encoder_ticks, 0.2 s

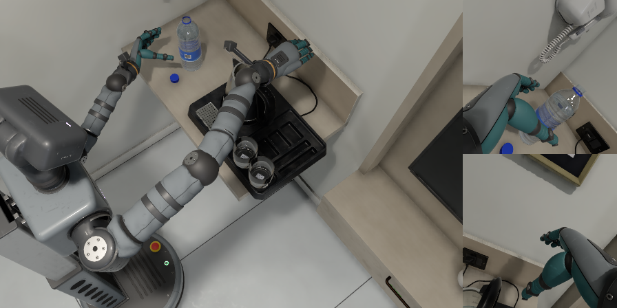R joints 107 2 -119 40 -104 30 -113, 733 4 1166, 47 24 -85, 88 -6 47, 96, tips 15 -12 123, 21 106 124, 4 106 125, -13 107 122, -28 104 102. L joints 5 5 24 101 -1 -27 82, 546 382 984, 95 -20 -24, -22 -97 -5, 96, tips 15 12 123, 21 -106 124, 4 -106 125, -13 -107 122, -28 -104 102. Torso joints 776. Camera 147 -522 2193, 25 34 -91, 80 -60 0
3266,2068,699,2500,868,2385,758,96,15,-12,123,21,106,124,4,106,125,-13,107,122,-28,104,102,2110,2107,2326,3199,2040,1740,2985,96,15,12,123,21,-106,124,4,-106,125,-13,-107,122,-28,-104,102,776

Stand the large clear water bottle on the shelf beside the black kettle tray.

3266,2068,696,2501,860,2380,769,96,15,-12,123,21,106,124,4,106,125,-13,107,122,-28,104,102,2165,2029,2372,3122,1965,1815,2999,96,15,12,123,21,-106,124,4,-106,125,-13,-107,122,-28,-104,102,776
